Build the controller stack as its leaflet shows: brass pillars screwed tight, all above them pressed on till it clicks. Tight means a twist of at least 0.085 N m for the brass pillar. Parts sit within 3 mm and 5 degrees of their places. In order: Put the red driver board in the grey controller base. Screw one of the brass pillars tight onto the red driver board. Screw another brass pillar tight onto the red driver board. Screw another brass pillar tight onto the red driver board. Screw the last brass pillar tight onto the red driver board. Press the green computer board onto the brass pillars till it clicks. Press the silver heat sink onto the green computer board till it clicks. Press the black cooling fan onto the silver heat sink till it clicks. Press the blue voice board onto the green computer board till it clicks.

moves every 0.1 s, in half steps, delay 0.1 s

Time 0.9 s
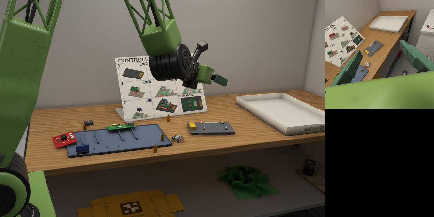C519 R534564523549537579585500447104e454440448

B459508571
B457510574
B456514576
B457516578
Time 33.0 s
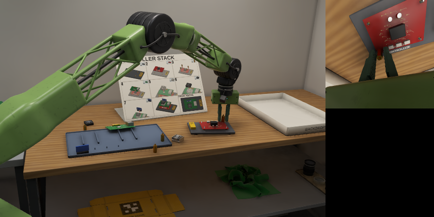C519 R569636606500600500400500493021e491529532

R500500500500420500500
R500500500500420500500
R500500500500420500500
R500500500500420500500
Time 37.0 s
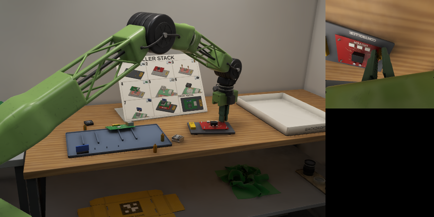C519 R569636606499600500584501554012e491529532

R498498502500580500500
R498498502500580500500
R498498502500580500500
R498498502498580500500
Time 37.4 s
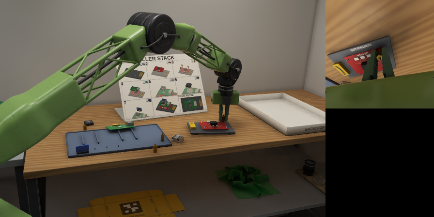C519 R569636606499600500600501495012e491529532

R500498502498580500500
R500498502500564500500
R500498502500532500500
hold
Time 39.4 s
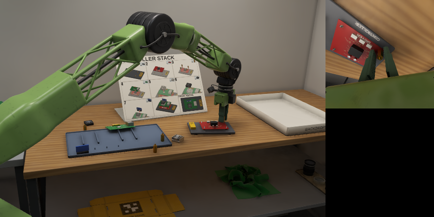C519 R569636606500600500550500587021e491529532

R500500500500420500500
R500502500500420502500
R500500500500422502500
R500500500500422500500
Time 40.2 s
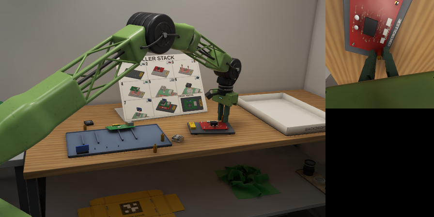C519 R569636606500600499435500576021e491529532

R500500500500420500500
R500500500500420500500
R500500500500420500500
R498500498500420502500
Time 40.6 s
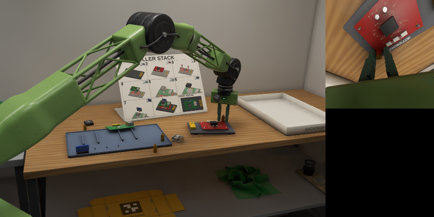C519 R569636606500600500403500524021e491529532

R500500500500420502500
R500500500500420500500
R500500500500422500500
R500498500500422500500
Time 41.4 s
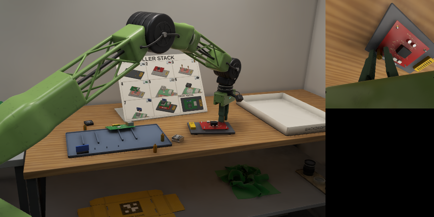C519 R569636606500600499445500416021e491529532

R500500500500436500500
R500500500500468500500
hold
hold
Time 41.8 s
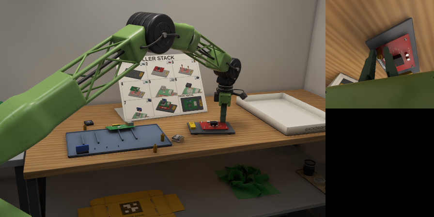C519 R569636606500600499487499401021e491529533

hold
hold
R500500500500506500485
R500500500500518500500
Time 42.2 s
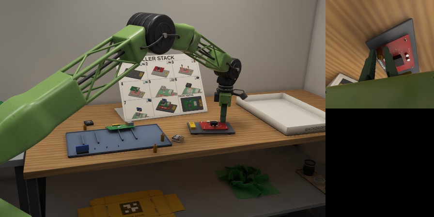C519 R569636606499600499486499401021e491530533

R500500500500544500500
R500500500500568498500
R500500500500578498500
R500498500500578500500
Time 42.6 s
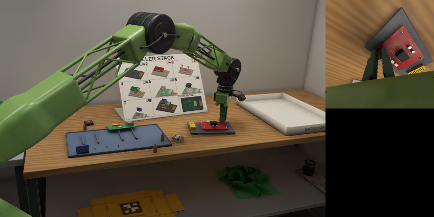C519 R569636606500600500450500414012e491529532

R500498500500580500500
R500498500500580500500
R498498500500580500500
R498498498500580500500
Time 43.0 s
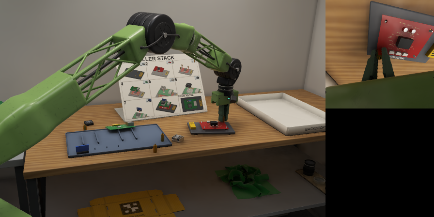C519 R569636606500600500409500458012e491529532

R498498498500580500500
R498498498500580500500
R498498498498580500500
R498498498498580500500
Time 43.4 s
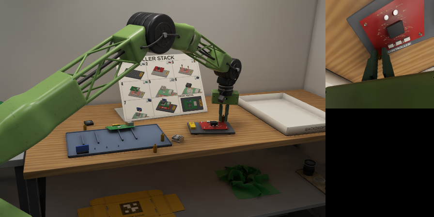C519 R569636606500600500402500519012e491529532

R498498500500578500500
R498498500500578500500
R498498498500580500500
R498498498500580500500
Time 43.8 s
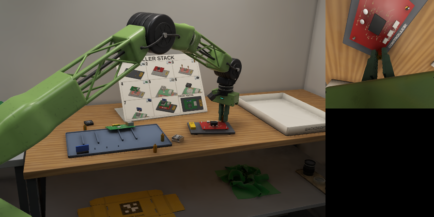C519 R569636606500600500430500572012e491529532

R498498500498580500500
R496498499498580500500
R496498499500580500500
R498498500500580500500
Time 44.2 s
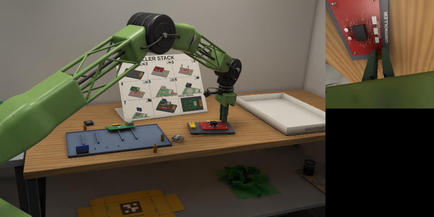C519 R569636606500600500485500599012e491529532

R498498500500580500500
R498498500500580500500
R498498500498580500500
R498498500498578500500
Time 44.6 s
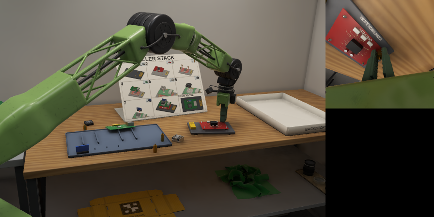C519 R569636606499600500545500589012e491529532

R498498502500578500500
R498498502500580500500
R498498502498580500500
R498498502498580500500
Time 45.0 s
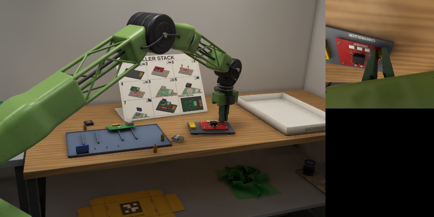C519 R569636606499600500588501547012e491529532

R498498502500580500500
R498498502500580500500
R498498502500580500500
R498498502500580500500
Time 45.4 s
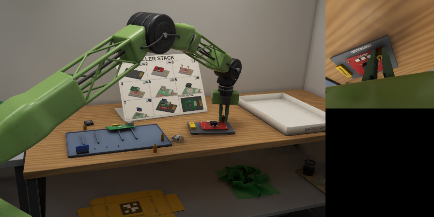C519 R569636606499600500599500487012e491529532

R500498502500580500500
R500498502498564500500
R500498502498532500500
hold
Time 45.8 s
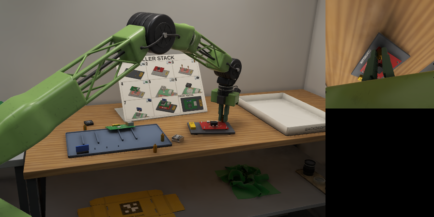C519 R569636606499600499580500440012e491529532

hold
R500498502500492500514
R500498502500480500509
R500498500500456500500
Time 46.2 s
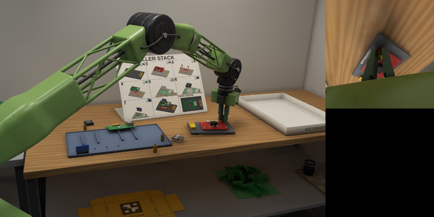C519 R569636606499600499582500442018e491530532

R500500500500432500500
R500500500500422500500
R500502500500420500500
R500500498502420500500
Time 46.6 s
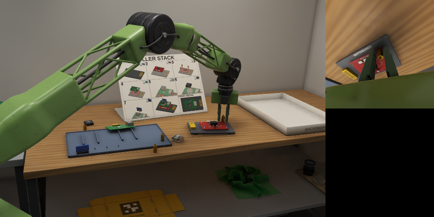C519 R569636606500600499599500489021e491529533

R500500498502420500500
R500500500500420500500
R500502502500420500500
R500502500500420502500
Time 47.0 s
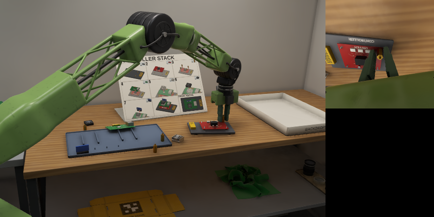C519 R569636606500600500587500549021e491529532

R500502498500420502500
R500500500500420500500
R500498500500420500500
R500498500500420500500
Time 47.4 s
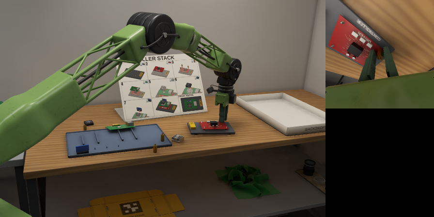C519 R569636606500600500543501591021e491529532

R500502500500420500500
R500500500500420500500
R500500502500420500500
R500500500500422500500
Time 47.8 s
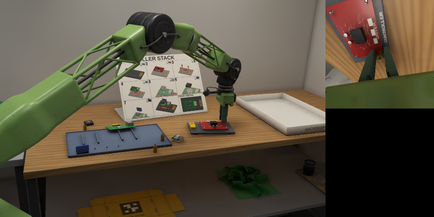C519 R569636606500600499482501598021e491529532

R500500500500422502500
R500500500500420502500
R500500500500420500500
R500498500502420500500
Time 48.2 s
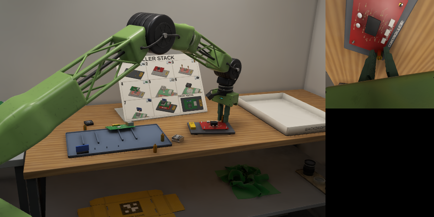C519 R569636606500600499429500570021e491530532

R500500500500420500500
R500502500500420500500
R498500500500420500500
R500500498500420500500
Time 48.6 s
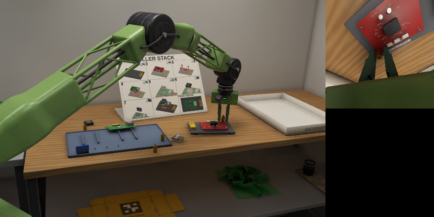C519 R569636606500600500401500516021e491529532

R500500500500420502500
R500500500500420502500
R500500500500422500500
R500498500500422500500
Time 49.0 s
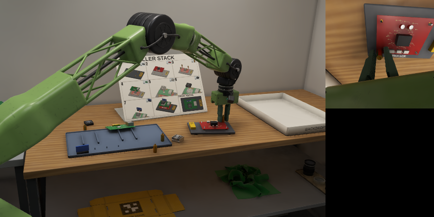C519 R569636606499600499410499456021e491530532

R498500500500420500500
R500500500500420500500
R500498500500420500500
R500502500500420500500
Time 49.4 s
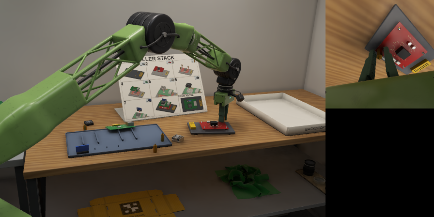C519 R569636606500600499452499412021e491529532

R500502500500436500500
R500500500500468502500
hold
hold
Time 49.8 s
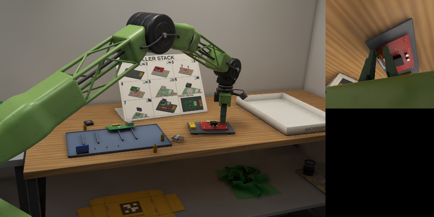C519 R569636606499600499488499401021e491529532

hold
R500500500500506498485
R500500500500518498500
R500498500500544500500
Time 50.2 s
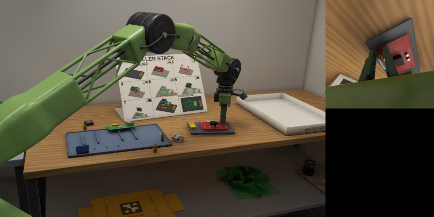C519 R569636606500600499484499401019e491529532

R500500500500568500500
R500500500500578500500
R500500500500580500500
R500500498500580500500
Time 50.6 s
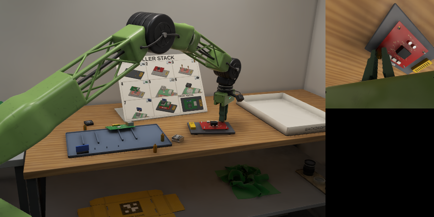C519 R569636606500600499437499422012e491529532

R500500498500580500500
R500500498500580500500
R498500498500580500500
R498500498500580500500
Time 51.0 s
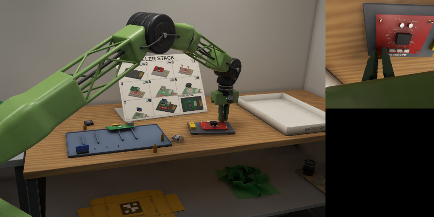C519 R569636606500600500404500473012e491529532

R498500498498580500500
R498500498498580500500
R498500498500580500500
R498500498500580500500
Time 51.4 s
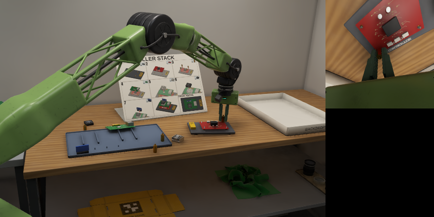C519 R569636606500600500406500533012e491529532

R497500497500580500500
R497500497500580500500
R497500497498580500500
R497500497498580502500
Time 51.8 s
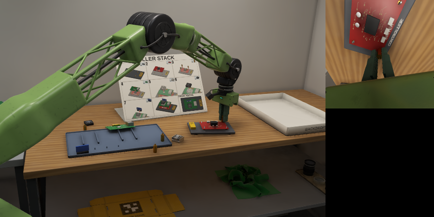C519 R569636606500600500443500582012e491529532

R496500499500578502500
R496500499500578500500
R496500499500580500500
R496500499500580500500
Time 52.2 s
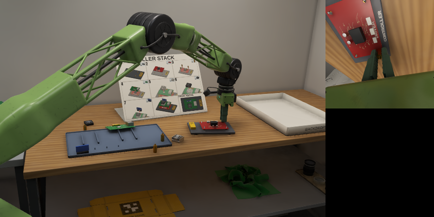C519 R569636606500600500500500600012e491529532

R496500499500580500500
R496500501500580500500
R496500501500580500500
R496500501500580500500
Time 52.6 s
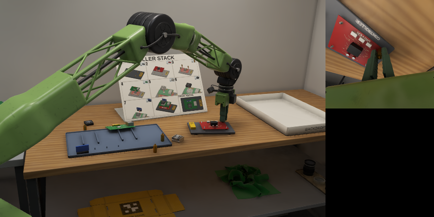C519 R569636606500600500558500581012e491529532

R496500501500580500500
R498500502500580500500
R498500502500580500500
R498500502500580500500
